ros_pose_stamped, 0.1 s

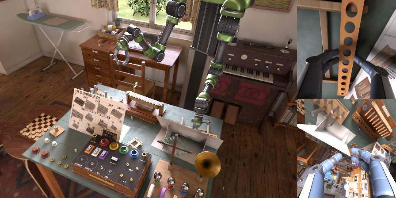R 603 -222 431, 38 29 -88, -86 46 -23, 21, tips 0 -20 146, 12 19 147, -12 19 147. L 399 348 23, -1 -1 -100, 85 52 -2, 31, tips 0 25 145, 12 -24 147, -12 -24 146. Base. Camera 1348 774 1133, -55 -53 -64, -71 70 3
right_pose: {position: {x: 0.6035, y: -0.2216, z: 0.4309}, orientation: {x: -0.520, y: 0.817, z: 0.018, w: 0.247}}
right_gripper: {position: 0.0213}
right_thumb: {thumb_x: 0.0000, thumb_y: -0.0198, thumb_z: 0.1459}
right_index: {index_x: 0.0115, index_y: 0.0186, index_z: 0.1472}
right_middle: {middle_x: -0.0115, middle_y: 0.0186, middle_z: 0.1467}
left_pose: {position: {x: 0.3994, y: 0.3475, z: 0.0232}, orientation: {x: -0.490, y: -0.872, z: 0.008, w: 0.003}}
left_gripper: {position: 0.0314}
left_thumb: {thumb_x: 0.0000, thumb_y: 0.0248, thumb_z: 0.1449}
left_index: {index_x: 0.0115, index_y: -0.0236, index_z: 0.1468}
left_middle: {middle_x: -0.0115, middle_y: -0.0238, middle_z: 0.1464}
base: {forward: 0.0000, left: 0.0000, turn_left: 0.000}

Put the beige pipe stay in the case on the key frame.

right_pose: {position: {x: 0.6034, y: -0.2217, z: 0.4310}, orientation: {x: -0.520, y: 0.817, z: 0.018, w: 0.247}}
right_gripper: {position: 0.0210}
right_index: {index_x: 0.0115, index_y: 0.0188, index_z: 0.1471}
right_middle: {middle_x: -0.0115, middle_y: 0.0180, middle_z: 0.1467}
left_pose: {position: {x: 0.4004, y: 0.3476, z: 0.0405}, orientation: {x: -0.490, y: -0.872, z: 0.008, w: 0.002}}
left_gripper: {position: 0.0164}
left_thumb: {thumb_x: 0.0000, thumb_y: 0.0118, thumb_z: 0.1412}
left_index: {index_x: 0.0115, index_y: -0.0126, index_z: 0.1438}
left_middle: {middle_x: -0.0115, middle_y: -0.0156, middle_z: 0.1439}
base: {forward: 0.0002, left: 0.0000, turn_left: 0.000}
